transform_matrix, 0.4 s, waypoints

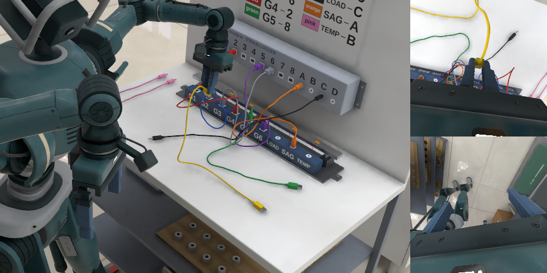R 311 -366 412, 0 0 -100, 0 -100 0, 110. L 315 420 218, -5 -13 -99, -87 49 -2, 15. Base. Camera 611 -1077 1090, -16 81 -56, 97 25 8
right matrix: 1.000 0.001 0.000 0.311 0.001 -1.000 0.000 -0.366 0.000 0.000 -1.000 0.412; gripper: 0.110
left matrix: -0.484 -0.874 -0.050 0.315 -0.865 0.486 -0.126 0.420 0.134 -0.018 -0.991 0.218; gripper: 0.015
base: 0.000 0.000 0.000

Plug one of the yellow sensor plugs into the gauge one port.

right matrix: 1.000 0.001 0.000 0.312 0.001 -1.000 0.000 -0.366 0.000 0.000 -1.000 0.412
left matrix: -0.055 -0.998 -0.001 0.283 -0.947 0.052 -0.315 0.473 0.315 -0.016 -0.949 0.205; gripper: 0.000
